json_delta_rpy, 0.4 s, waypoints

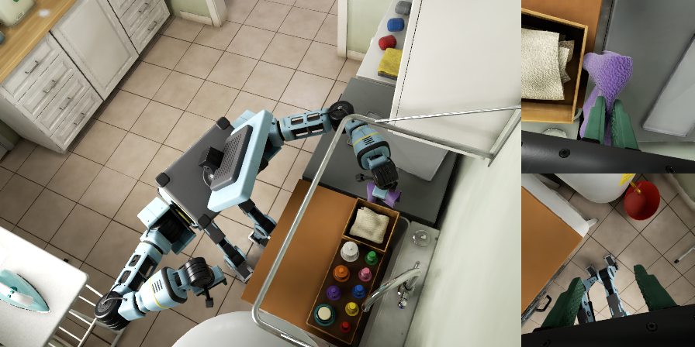R 341 -281 166, 1 0 -100, -31 -95 -1, 66. L 561 405 152, -6 21 -98, -29 93 22, 9. Base. Camera 862 -259 1596, -43 25 -87, 72 68 -16

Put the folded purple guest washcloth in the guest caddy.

{"right": {"position": {"x": -0.1, "y": 0.0, "z": -0.3}}, "left": {"position": {"x": 26.4, "y": -85.2, "z": -33.0}, "rotation": {"roll": 4.5, "pitch": 1.5, "yaw": 0.2}, "grip": 0.06}}
